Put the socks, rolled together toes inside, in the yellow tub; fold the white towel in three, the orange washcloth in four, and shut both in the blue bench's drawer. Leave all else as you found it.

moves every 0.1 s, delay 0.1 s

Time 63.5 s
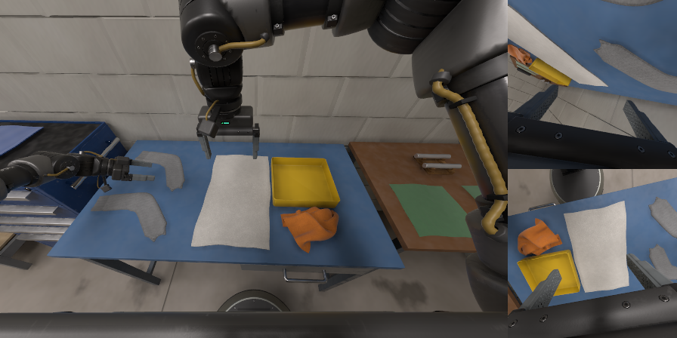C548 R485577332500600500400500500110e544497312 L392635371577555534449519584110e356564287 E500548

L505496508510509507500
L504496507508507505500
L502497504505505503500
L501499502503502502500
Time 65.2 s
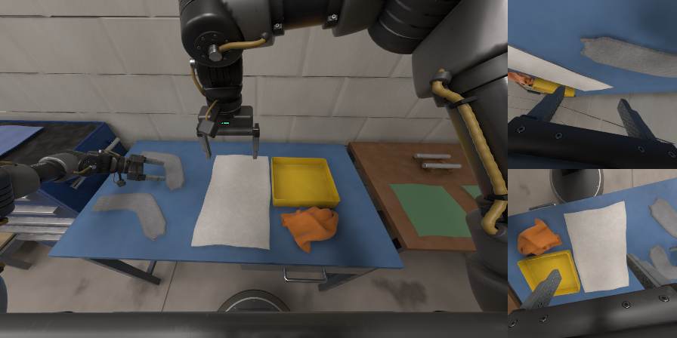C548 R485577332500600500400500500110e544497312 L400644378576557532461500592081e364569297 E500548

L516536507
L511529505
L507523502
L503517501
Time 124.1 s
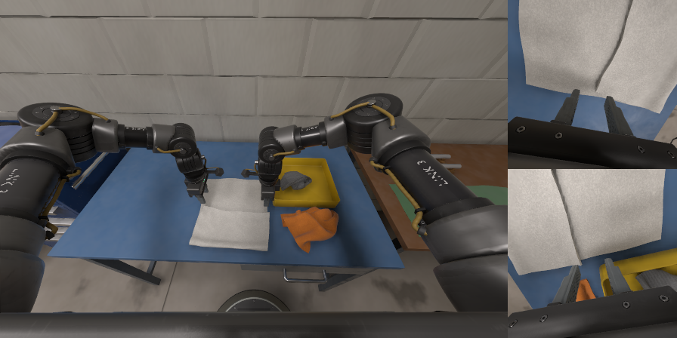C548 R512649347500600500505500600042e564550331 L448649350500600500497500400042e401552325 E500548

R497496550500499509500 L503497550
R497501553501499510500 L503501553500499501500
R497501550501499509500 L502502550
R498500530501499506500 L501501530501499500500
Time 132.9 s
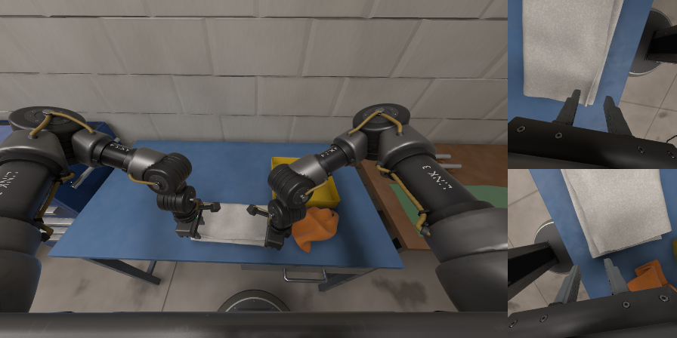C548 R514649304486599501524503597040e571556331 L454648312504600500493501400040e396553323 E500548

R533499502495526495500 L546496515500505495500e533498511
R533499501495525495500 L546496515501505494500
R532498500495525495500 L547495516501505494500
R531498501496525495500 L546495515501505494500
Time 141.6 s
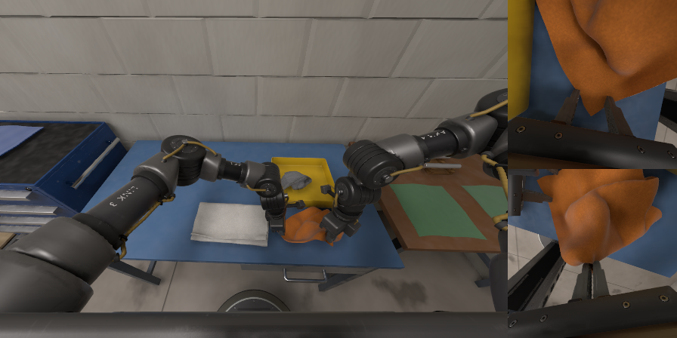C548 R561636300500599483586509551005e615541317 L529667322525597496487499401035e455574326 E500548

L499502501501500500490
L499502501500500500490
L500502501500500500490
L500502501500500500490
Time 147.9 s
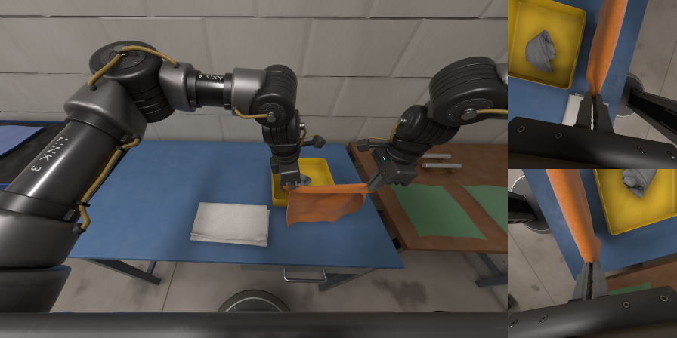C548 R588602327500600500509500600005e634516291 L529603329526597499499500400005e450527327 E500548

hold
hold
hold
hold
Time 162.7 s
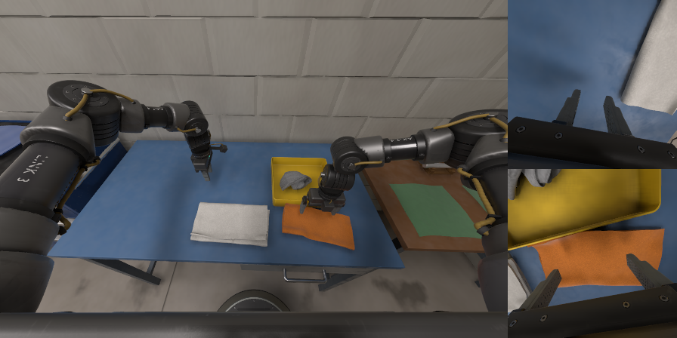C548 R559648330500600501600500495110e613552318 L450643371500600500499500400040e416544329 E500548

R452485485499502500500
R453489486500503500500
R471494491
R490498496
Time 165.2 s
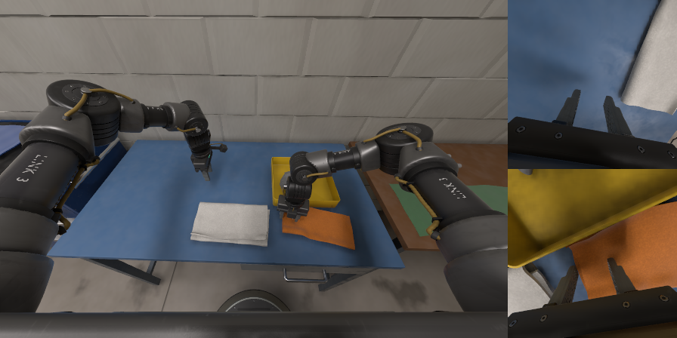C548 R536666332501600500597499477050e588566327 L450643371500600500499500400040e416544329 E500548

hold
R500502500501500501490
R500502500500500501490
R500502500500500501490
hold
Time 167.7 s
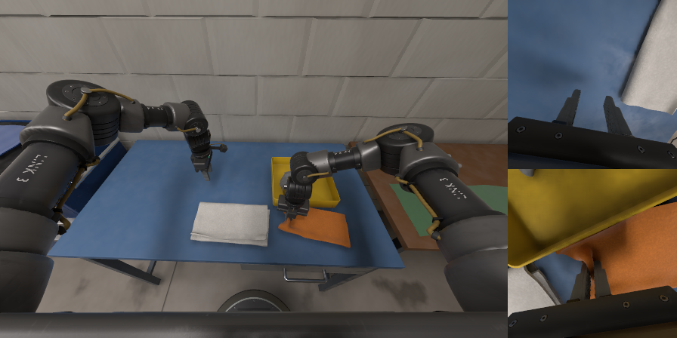C548 R536666332500600501597500477008e589566327 L450643371500600500499500400040e416544329 E500548

R525464494500500503500
R528468493501500506500
R531472492502500510500e558482474
R533475492503500513500e564485464
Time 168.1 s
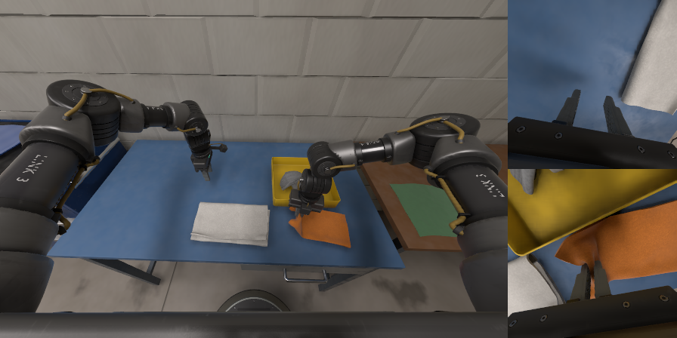C548 R546652329496600502597505477008e603557323 L450643371500600499499499400040e416544329 E500548

R535480492503500514500
R535486491503500515500
R536496491503500517500
R536507491504499518500
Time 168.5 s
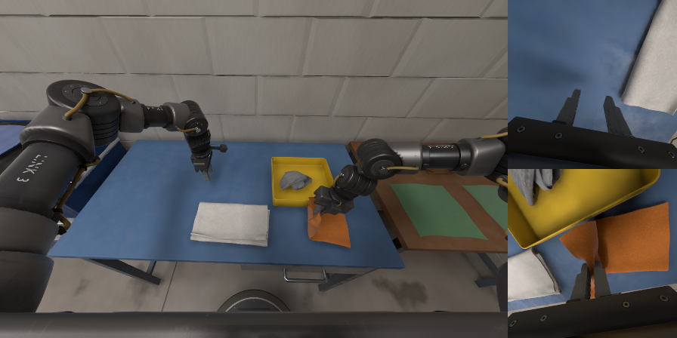C548 R560644326476597506594525478008e631553304 L450643371500600499499499400040e416544329 E500548

R535513492504500519500
R533514492504500518500
R525515494504500514500
R517516496503500510500
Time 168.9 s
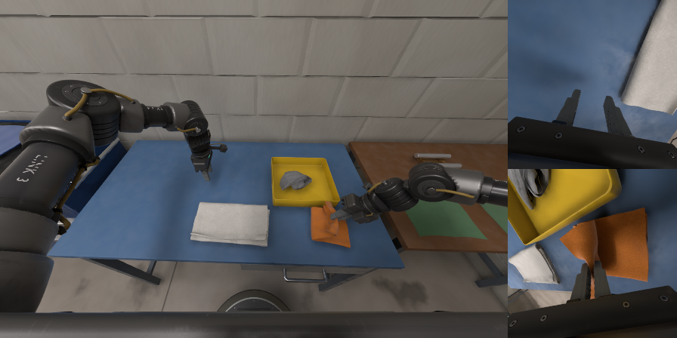C548 R575648322451587511584550480007e650559277 L450643371500600500499500400040e416544329 E500548

R512518497502500508500
R511518498502500507500
R511517498502500507500
R511516497502501507500
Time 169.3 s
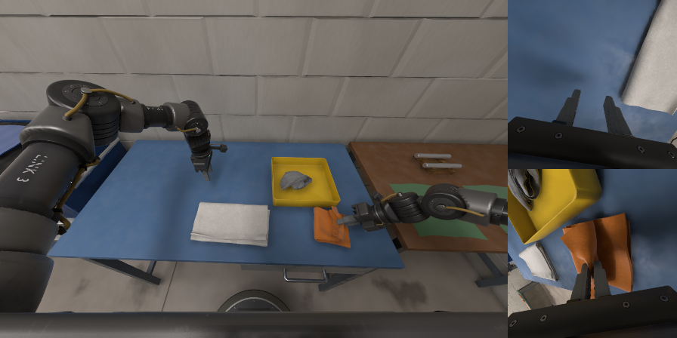C548 R582655321440579514577561483007e653563269 L450643371500600500499500400040e416544329 E500548

R507510498
hold
R499500500500500500500
hold
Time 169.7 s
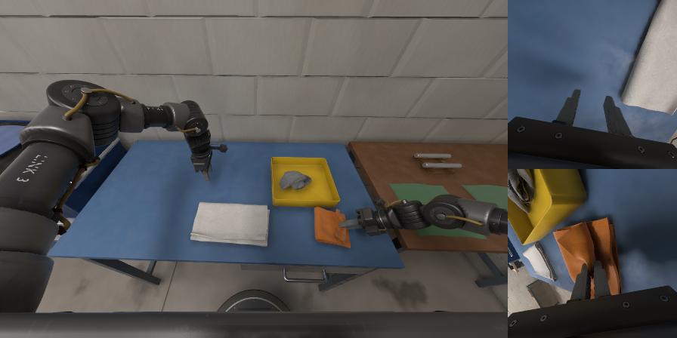C548 R585660320435575516573566483007e653565268 L450643371500600500499500400040e416544329 E500548

hold
R503500499501500507500
R507499498503500514500
R510498498504500516500
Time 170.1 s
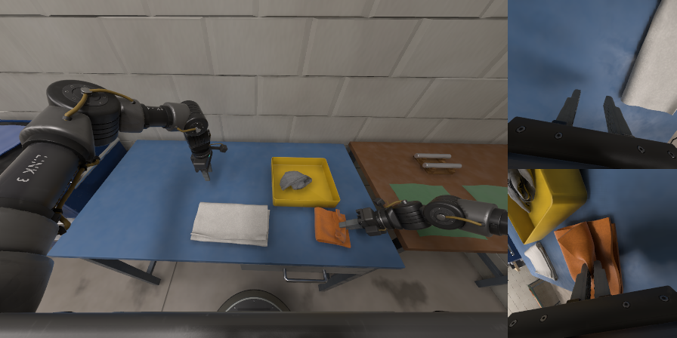C548 R585660320433572516570569484007e654566267 L450643371500600500499500400040e416544329 E500548

R510497498504500515500
R506498498502500510500
R502499499501500504500
hold
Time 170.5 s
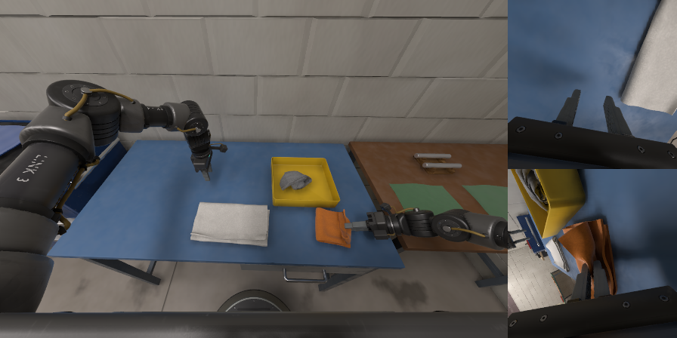C548 R589659319420557519555582487007e654569264 L450643371500600500499500400040e416544329 E500548

hold
hold
hold
hold
R501500500500500500525
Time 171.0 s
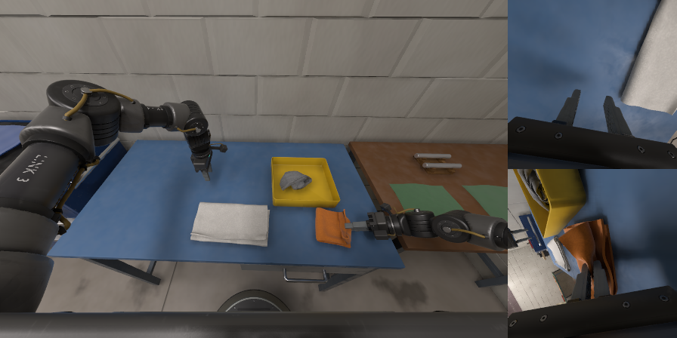C548 R589659319419556519555583487007e654569264 L450643371500600500499500400040e416544329 E500548

hold
R501499499
R503499499
R507499498e501495499
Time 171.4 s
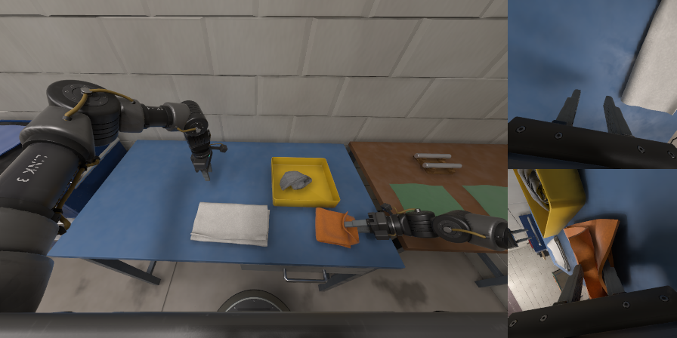C548 R589659319419556519555583487032e654568263 L450643371500600500499500400040e416544329 E500548

R511498497
R516498496
R519496495500500499500
R517489496499500494500
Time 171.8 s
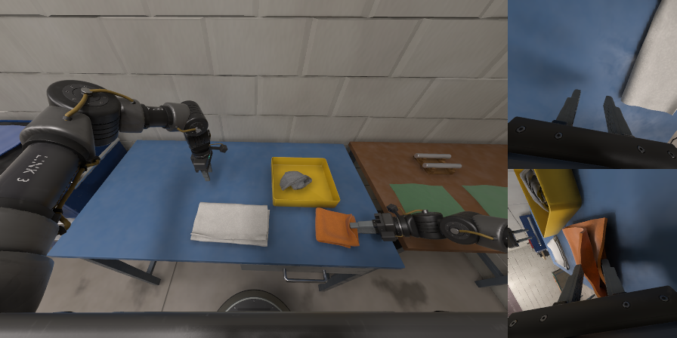C548 R595658318420556519555583487032e655567262 L450643371500600500499500400040e416544329 E500548

R513482497497500488500
R503478498496500481500
R493477500495501476500
R482483502496503473500
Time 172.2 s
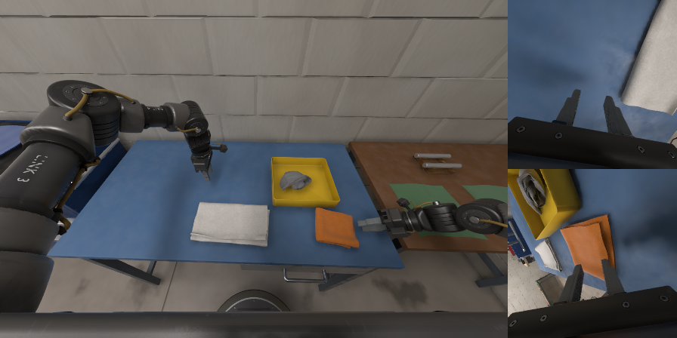C548 R599650317433573517571569484032e657560257 L450643371500600500499500400040e416544329 E500548

R473491503498504471500
R467495504499504471500
R466495505499504471500e470494576
R468494505499504472500e455491591
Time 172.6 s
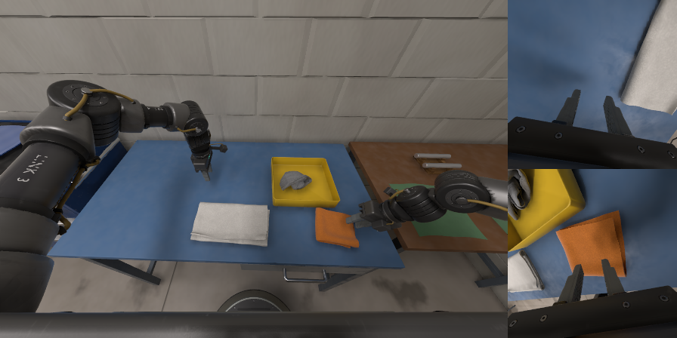C548 R587647318470594517591534477032e654558268 L450643371500600500499500400040e416544329 E500548

R470493505499504474500e438493594
R479495504500503482500e448494568
R490497502e472496530
hold
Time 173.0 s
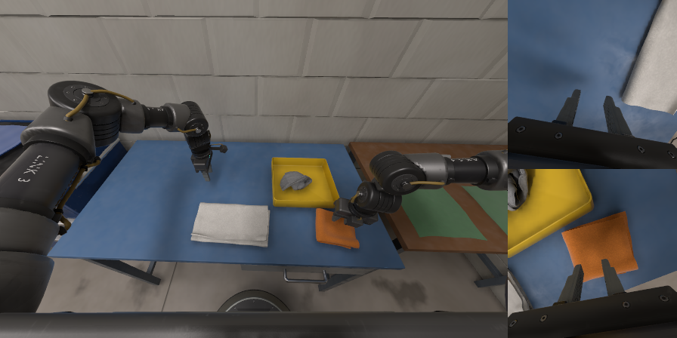C548 R578645319500598517596505472032e635555300 L450644371501600499499499400040e417544328 E500548

R502500498500500500500
R501501499
B494500500
B483500500
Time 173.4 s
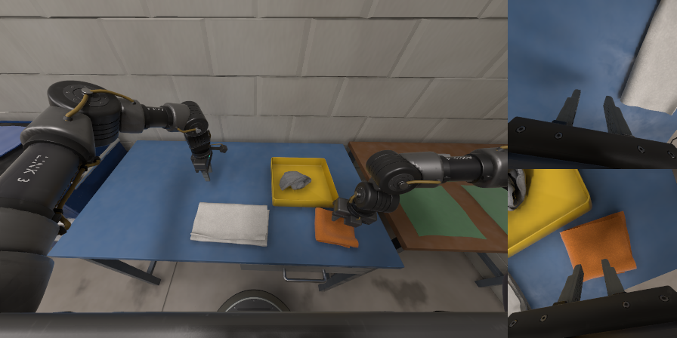C548 R577645319501598518596504472032e632554303 L450643371500600500499500400040e415544329 E500548

B469500500
B456500500
B447500499
B442500499
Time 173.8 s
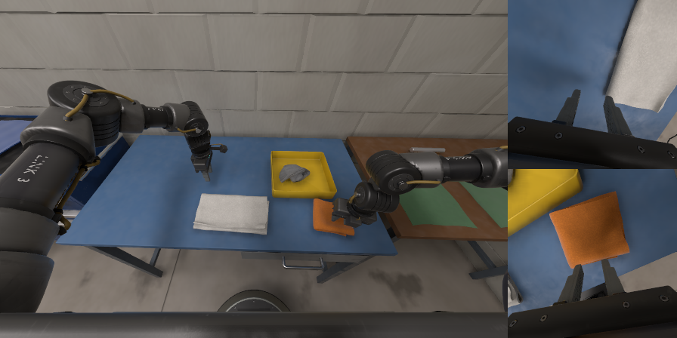C548 R577645318501599517596504472032e632554304 L450644370500600499499499400040e416544330 E500548

B440500499
B444500499
B450500499
B460500500
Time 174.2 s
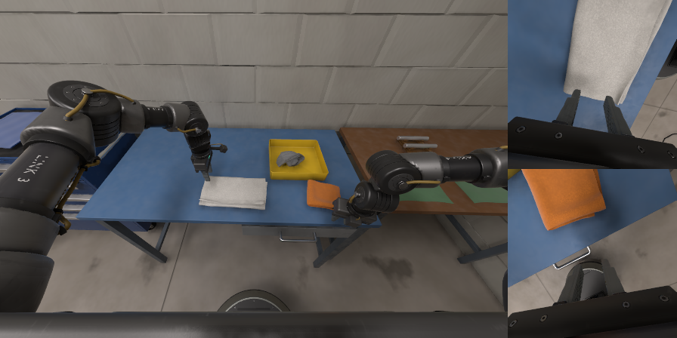C548 R577644320501598518596504472032e633554307 L450643371500600500499500400040e416544332 E500548

B472500500
B486500500
hold
hold
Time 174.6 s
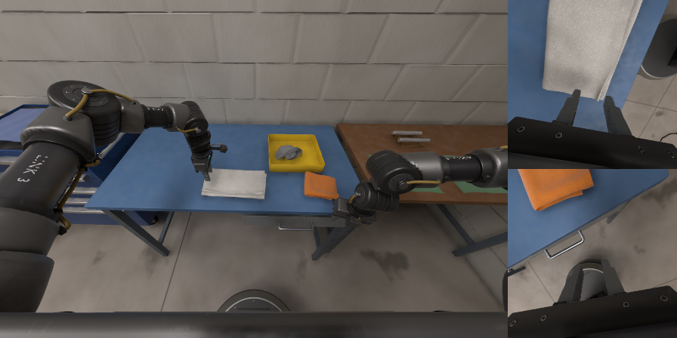C548 R577644320501598518596504472032e633555305 L450643372500600500499500400040e416545331 E500548

hold
hold
hold
R490512498504507508512
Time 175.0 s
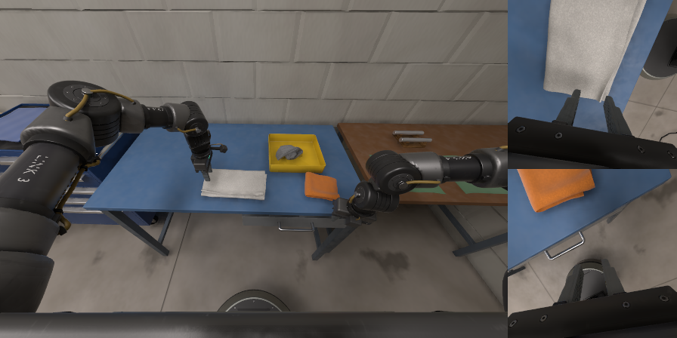C548 R577645319501598517596504472032e632554303 L450644371500600499499499400040e416544329 E500548

R481525500507514517500
R479530501508517520500
R480528501508517520500
R479527499508517521500
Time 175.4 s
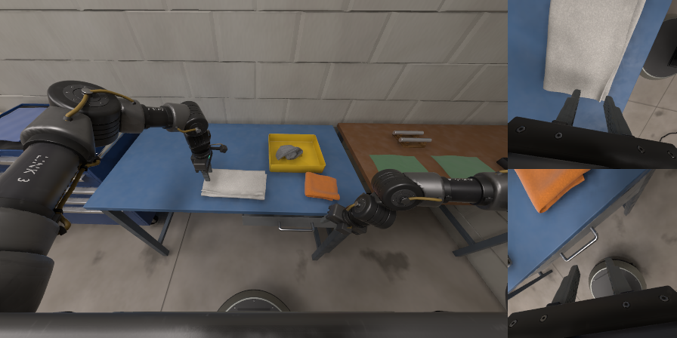C548 R569654319483595528585528456044e638564295 L450644371500600499499499400040e416544328 E500548

R478527499509517521500
R479527500509517520500
R481526501509517520500
R482527502510517521500e496543469
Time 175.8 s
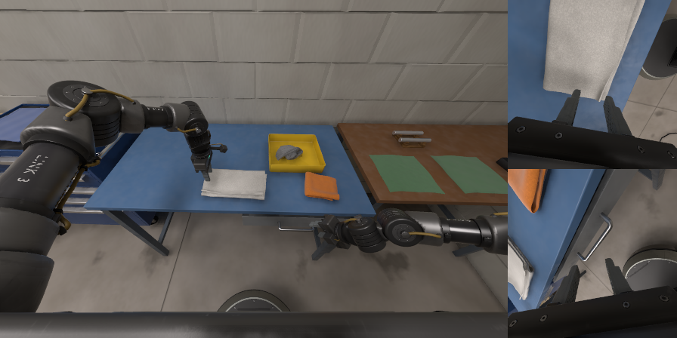C548 R560666320466583544560555442044e644581280 L450643371500600500499500400040e416544329 E500548

R483526501510517520500e488546474
R483526501509518520500
R483526501509518520500
R485524502509517519500
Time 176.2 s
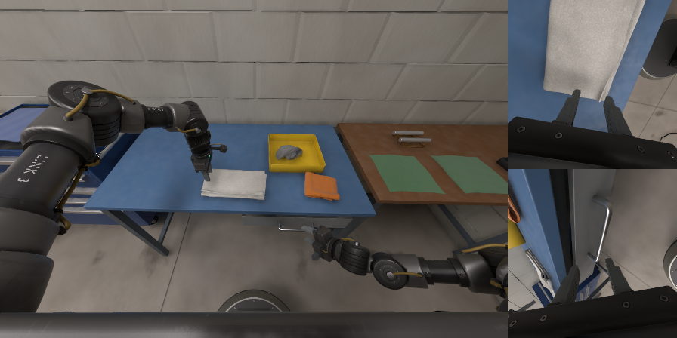C548 R552678320458565563525575439044e640600269 L450643371500600500499500400040e416544329 E500548

R487523504508515517500
R491521508506510511500
R495518511
R498517514
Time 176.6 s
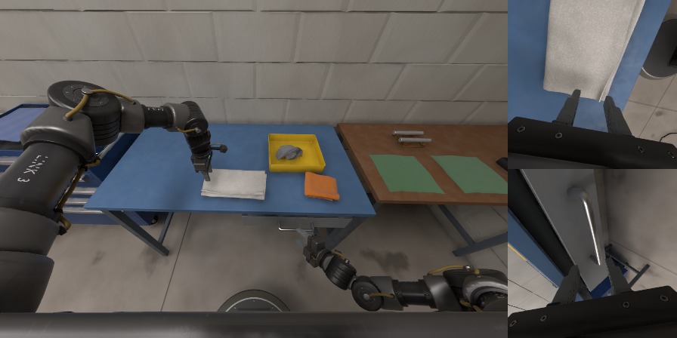C548 R548687323458550576499583445044e629617262 L450643371500600500499500400040e416544329 E500548

R500516516
R500515516
R501515516
R500515516
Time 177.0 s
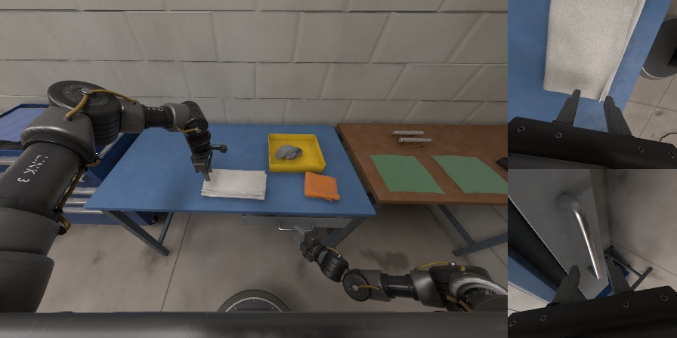C548 R548694330459550576499584445044e624620265 L450643371500600500499500400040e416544329 E500548

R501514515e490503511
R500508509
hold
hold
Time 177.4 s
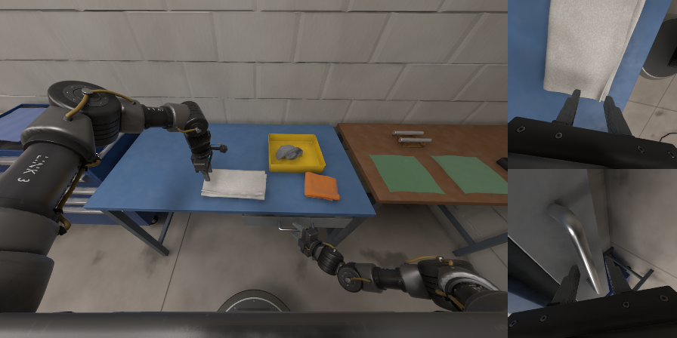C548 R548699335458550576499583445044e620621268 L450644371500600499499500400040e416544329 E500548

R501500500
hold
R500500500500500500460
R500500500500500500460
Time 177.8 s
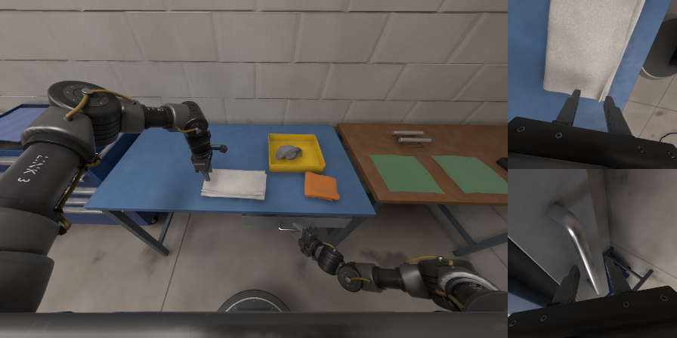C548 R548699335459550576499583445044e620621268 L450644371500600500499500400040e416545329 E500548

R500500500500500500460
R500500500500500500469
hold
hold
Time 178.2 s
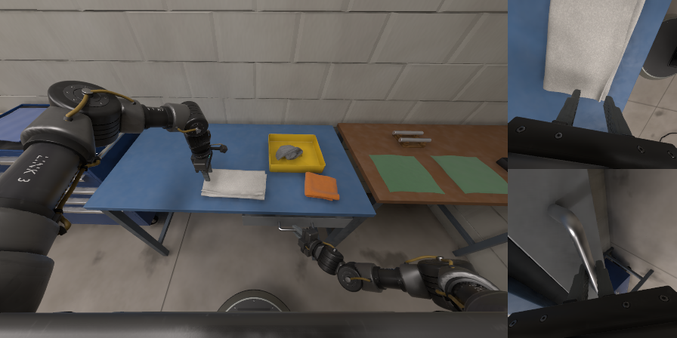C548 R548699335459550576499584445014e620621268 L450644371500600500499500400040e416545329 E500548

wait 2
R499500476
R498500453
R498500438
R498500439
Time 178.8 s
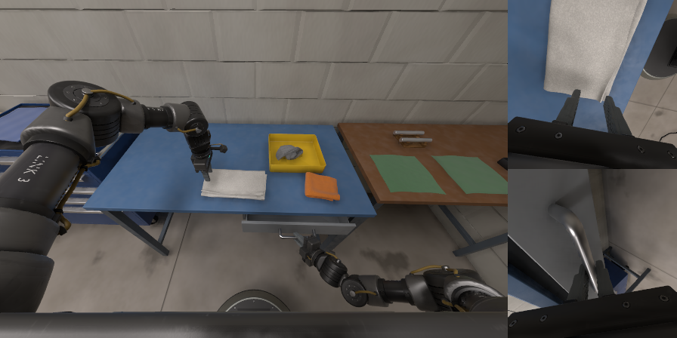C548 R548699322459550577499584445014e622622262 L450644371500600499499499400040e416544328 E500548

R498500441e504505472
R498500443
R498500443
R498500442
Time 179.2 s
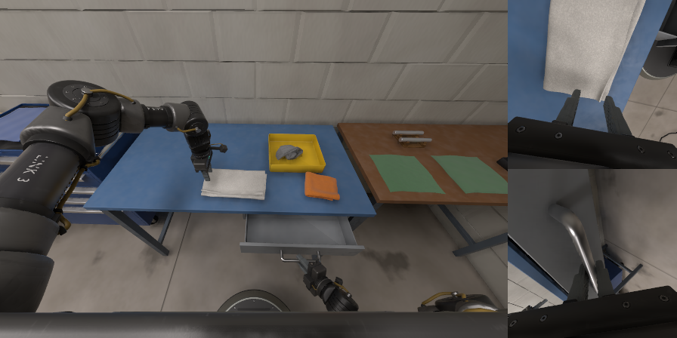C548 R547698299459550577499584445014e623625249 L450643371500600499499499400040e416544328 E500548

R498500441
R498500442e497503470
R498500442e495503471
R498499446e496501467
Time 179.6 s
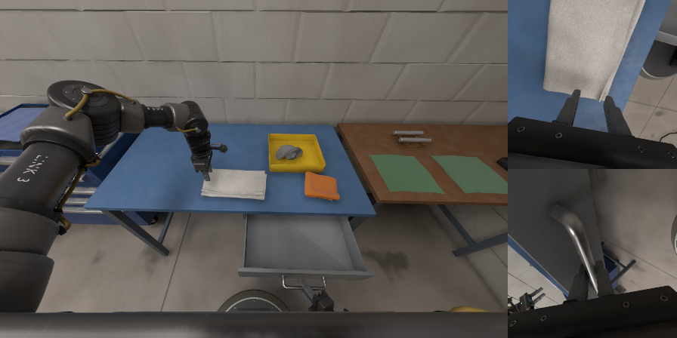C548 R546698275459549577499584445014e622627236 L450643371500600499499499400040e416544329 E500548

R499499465e498499475
R499499486
hold
hold
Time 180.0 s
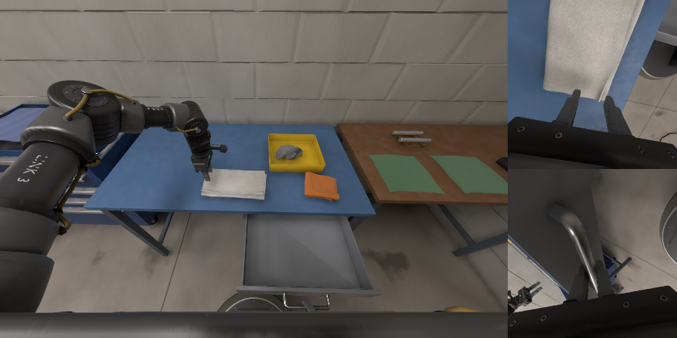C548 R546699264459550576499584445014e620628226 L450643371500600500499500400040e416544329 E500548

R500499499500500501538
R500498498
R500497496
R500495493
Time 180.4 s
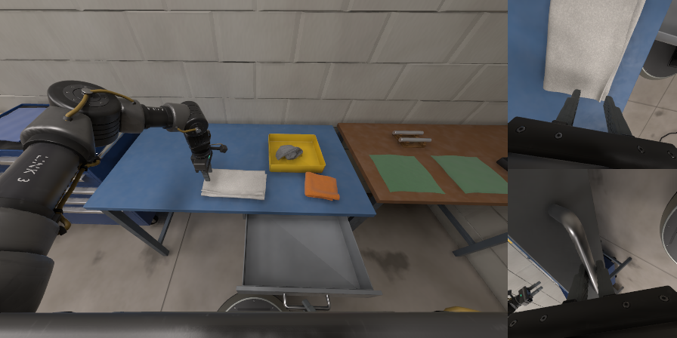C548 R546698263459549577498584445022e620628226 L450643371500600499499499400040e416544329 E500548

R500491485e505494485
R500483478499500500500e508490479
R503472481495501498500e516484484
R507464489490502496500e522478487
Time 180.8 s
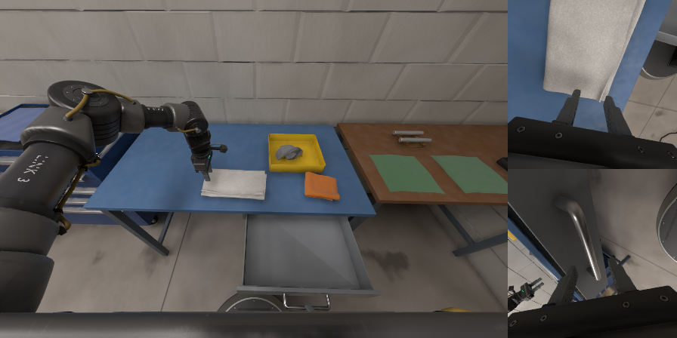C548 R546693256459551576499583444052e622625220 L450643371500600499499500400040e416544329 E500548

R510461502487503495500e525477494
R511462516485503494500
R510469534485503494500
R509479548486503495500
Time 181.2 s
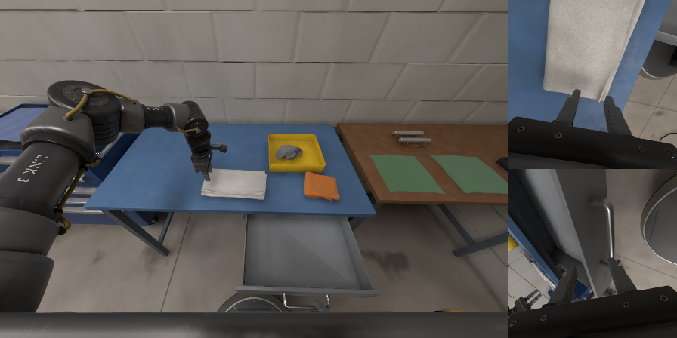C548 R550676259467569565502569428052e631616218 L450643371500600500499500400040e416544329 E500548

R508484556487503495500
R507487555488503495500e501503551
R505492538491502496500e501499543
R504495520495501498500e501495527
